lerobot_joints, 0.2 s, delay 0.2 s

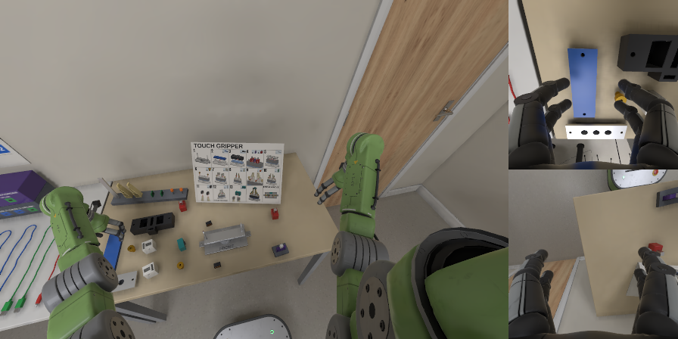R joints 30 -11 83 39 123 144 9, 461 -419 202, 0 0 -100, 10 99 0, 126, tips 18 -74 147, 18 74 147, -18 74 147, -18 -74 147. L joints 32 25 34 34 38 -114 97, 540 477 78, -1 -2 -100, 1 -100 2, 70, tips 18 44 147, 18 -42 147, -18 -42 147, -18 42 147. Torso joints 825. Base. Camera 112 -16 821, 66 -14 -74, -21 -98 0
{"right_j1.pos": 30.4, "right_j2.pos": -10.8, "right_j3.pos": 82.6, "right_j4.pos": 39.2, "right_j5.pos": 123.4, "right_j6.pos": 143.6, "right_j7.pos": 8.8, "right_grip.pos": 100, "right_thumb_x.pos": 18.4, "right_thumb_y.pos": -73.9, "right_thumb_z.pos": 146.7, "right_index_x.pos": 18.4, "right_index_y.pos": 73.7, "right_index_z.pos": 146.7, "right_middle_x.pos": -18.4, "right_middle_y.pos": 73.7, "right_middle_z.pos": 146.7, "right_ring_x.pos": -18.4, "right_ring_y.pos": -73.7, "right_ring_z.pos": 146.7, "left_j1.pos": 31.6, "left_j2.pos": 24.7, "left_j3.pos": 34.3, "left_j4.pos": 33.6, "left_j5.pos": 38.3, "left_j6.pos": -114.3, "left_j7.pos": 96.7, "left_grip.pos": 56, "left_thumb_x.pos": 18.4, "left_thumb_y.pos": 43.7, "left_thumb_z.pos": 147.0, "left_index_x.pos": 18.4, "left_index_y.pos": -42.3, "left_index_z.pos": 146.9, "left_middle_x.pos": -18.4, "left_middle_y.pos": -42.3, "left_middle_z.pos": 146.9, "left_ring_x.pos": -18.4, "left_ring_y.pos": 42.3, "left_ring_z.pos": 146.9, "t1.pos": 825.2, "forward.pos": 0.0, "left.pos": 0.0, "turn_left.pos": 0.0}

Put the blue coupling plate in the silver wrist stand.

{"right_j1.pos": 30.4, "right_j2.pos": -10.8, "right_j3.pos": 82.6, "right_j4.pos": 39.2, "right_j5.pos": 123.4, "right_j6.pos": 143.6, "right_j7.pos": 8.7, "right_grip.pos": 100, "right_thumb_x.pos": 18.4, "right_thumb_y.pos": -73.8, "right_thumb_z.pos": 146.7, "right_index_x.pos": 18.4, "right_index_y.pos": 73.6, "right_index_z.pos": 146.7, "right_middle_x.pos": -18.4, "right_middle_y.pos": 73.6, "right_middle_z.pos": 146.7, "right_ring_x.pos": -18.4, "right_ring_y.pos": -73.6, "right_ring_z.pos": 146.7, "left_j1.pos": 32.8, "left_j2.pos": 33.8, "left_j3.pos": 23.9, "left_j4.pos": 29.0, "left_j5.pos": 33.2, "left_j6.pos": -104.5, "left_j7.pos": 90.5, "left_grip.pos": 56, "left_thumb_x.pos": 18.4, "left_thumb_y.pos": 43.1, "left_thumb_z.pos": 147.0, "left_index_x.pos": 18.4, "left_index_y.pos": -42.8, "left_index_z.pos": 146.9, "left_middle_x.pos": -18.4, "left_middle_y.pos": -42.9, "left_middle_z.pos": 146.9, "left_ring_x.pos": -18.4, "left_ring_y.pos": 42.8, "left_ring_z.pos": 146.9, "t1.pos": 825.2, "forward.pos": -0.1, "left.pos": 0.0, "turn_left.pos": 0.0}
